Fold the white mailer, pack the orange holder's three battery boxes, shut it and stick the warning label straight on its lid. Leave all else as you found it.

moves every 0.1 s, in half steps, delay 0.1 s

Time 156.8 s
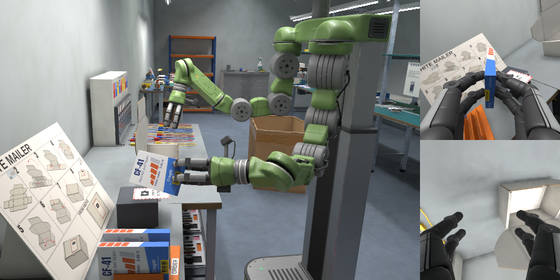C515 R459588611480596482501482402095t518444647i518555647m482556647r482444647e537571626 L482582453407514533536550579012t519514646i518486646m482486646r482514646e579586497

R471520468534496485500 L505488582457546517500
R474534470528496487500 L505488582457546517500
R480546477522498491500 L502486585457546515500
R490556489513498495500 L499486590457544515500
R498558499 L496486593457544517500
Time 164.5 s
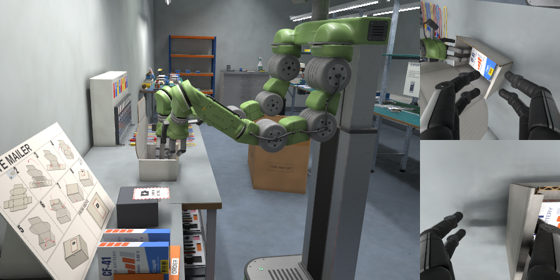C515 R452618604493599508504509400095t518444647i518555647m482556647r482444647e529578615 L469589534475576559535565432040t519531647i518476647m482474647r482524647e553574516

L538492401547462504500t500495498i500512497m500513497r500488497
L536496400547460504500t500499500i500501500m500501500r500499500
L536500400546460502500t500494500i500505499m500505499r500496499
L536502402545460499500t500501501i500494501m500495501r500506501
L533504403545458495500t500499501i500496501r500504501
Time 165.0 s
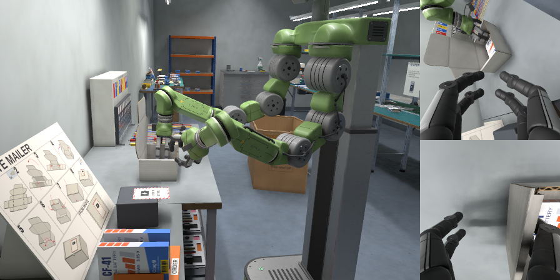C515 R452618604493599508504509400095t518444647i518555647m482556647r482444647e529578615 L478587507447546572548586481026t519524646i518482646m482481646r482518645e569583507

L530508404544458492500m500496501
L528510405542458491500t500499500r500502501
L527512406541458488500
L525512406542458487500
L525512406542458487500
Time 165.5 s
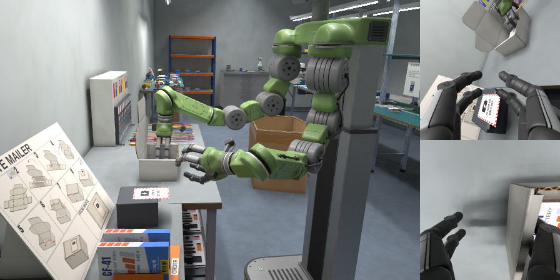C515 R452618604493599508504509400095t518444647i518555647m482556647r482444647e529578615 L485588481424523560551579534029t519523647i518478647m482478647r482522647e579586504

L525512406542456487500
L523512409540458486500
L521512415537460487500
L520510421535464488500
L516510430531468490500
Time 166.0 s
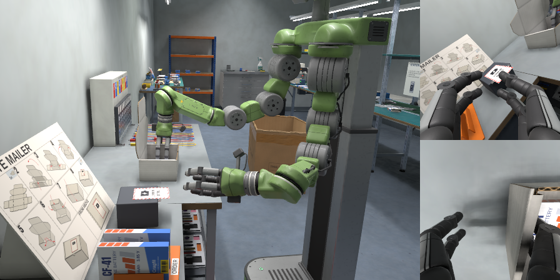C515 R452618604493599508504509400095t518444647i518555647m482556647r482444647e529578615 L491592455408515535538551577029t519523646i518478647m482478647r482522647e583587502

L511512434528470491500
L508516437527472491500
L504518436525474490500
L500522429525474490500
L498526424525472490500
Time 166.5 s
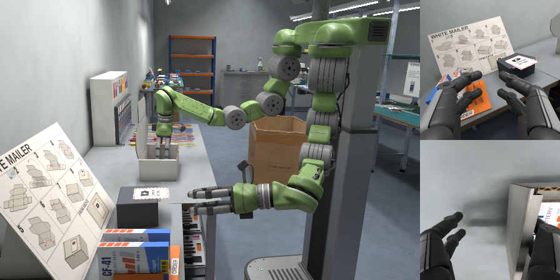C515 R452618604493599508504509400095t518444647i518555647m482556647r482444647e529578614 L493596436403517515519525595029t519523646i518478647m482478647r482522647e584586498

L493532421524472491500
L490534424524474491500
L491530440519480493500
L494518462512486494500
L497508483506492496500
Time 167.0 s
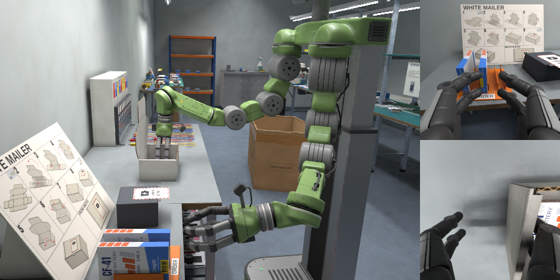C515 R452618604493599508504509400095t518444647i518555647m482556647r482444647e529578615 L491605415403523498498502600029t519523646i518478647m482478647r482522647e581583488

hold
hold
hold
L488500503
L475504501
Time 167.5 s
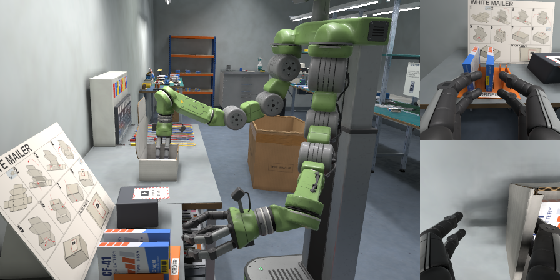C515 R452618604493599508504509400095t518444647i518555647m482556647r482444647e529578615 L491606413403525495495499600029t519523646i518478647m482478647r482522647e580582487

L464508501
L460508501
L462506502
L469502501
L477500502
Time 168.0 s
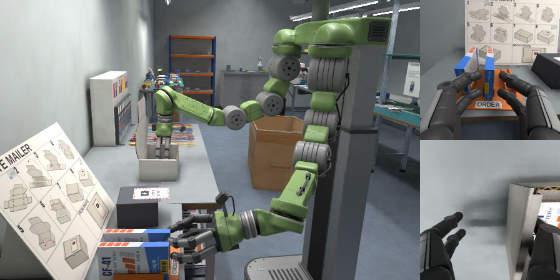C515 R452618604493599508504509400095t518444647i518555647m482556647r482444647e529578615 L482608412403525495495500600029t519523646i518478647m482478647r482522647e576581485

L486500502
L495498502
hold
hold
L502496501t500495500i500505500m500505500r500495500
L503496499497500501500
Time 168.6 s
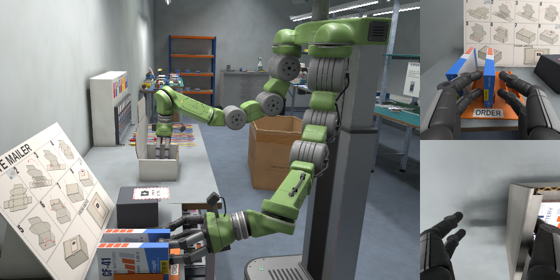C515 R452618604493599508504509400095t518444647i518555647m482556647r482444647e529578615 L478609412403525495495500600029t519523646i518478647m482478647r482522647e574580483

Lt500495500i500505500m500505500r500495500
L501498498t500495500i500505500m500505500r500495500
Lt500495500i500505500m500505500r500495500
Lt500495500i500505500m500505500r500495500
Lt500498499i500504499m500503499r500496499
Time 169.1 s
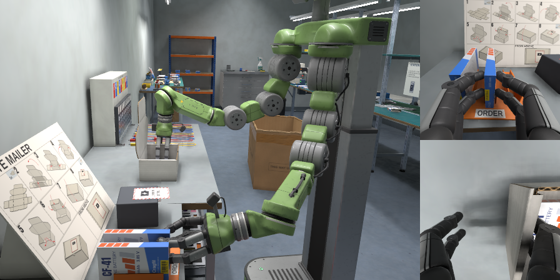C515 R452618604493599508504509400095t518444647i518555647m482556647r482444647e529578615 L478609412403524495495501600016t519516647i518484647m482484647r482516647e573580483

L501496503t500493497i500511495m500511495r500489495
L501486503t500488494i500519491m500518491r500482491
L502470501t500486494i500520491m500520491r500480491
L504446502
L507424503m500518492
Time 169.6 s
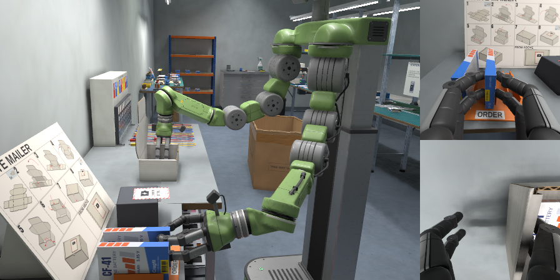C515 R452618604493599509504509400095t518444647i518555647m482556647r482444647e529578615 L478606412403524495495500600013t519514646i518486646m482486646r482514646e574580483

L513412510496504503500
L517410519492510503500
L517432535486516507500
L513458548478522509500
L507480559472528511500
